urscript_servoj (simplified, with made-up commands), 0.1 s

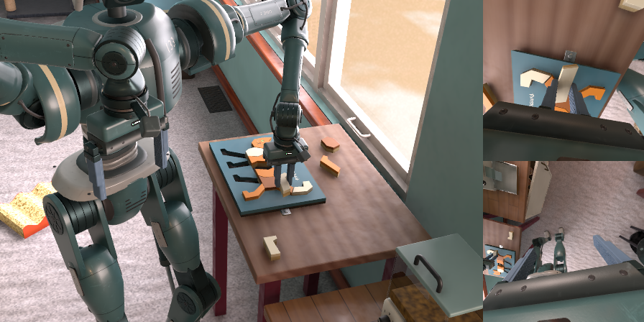R joints -20 137 39 106 -45 87 -141, 386 -250 494, 0 0 -100, 0 -100 0, 110. L joints 34 91 -87 130 -130 51 22, 209 368 73, 1 0 -100, -51 -86 -1, 23. Torso joints 454. Base. Camera 1052 -715 1070, -56 61 -56, 72 69 3
right: servoj([-0.3458, 2.3981, 0.6816, 1.8525, -0.7881, 1.5108, -2.4541])
right: rq_move(0)
left: servoj([0.5891, 1.5909, -1.5133, 2.2636, -2.2695, 0.8922, 0.3914])
left: rq_move(202)
set_torso([0.454])
set_base([0.000, 0.000, 0.0000])

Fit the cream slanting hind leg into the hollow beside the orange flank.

left: servoj([0.5281, 1.6467, -1.5735, 2.3393, -2.4139, 0.8418, 0.8703])
left: rq_move(214)
set_base([0.000, 0.000, 0.0001])
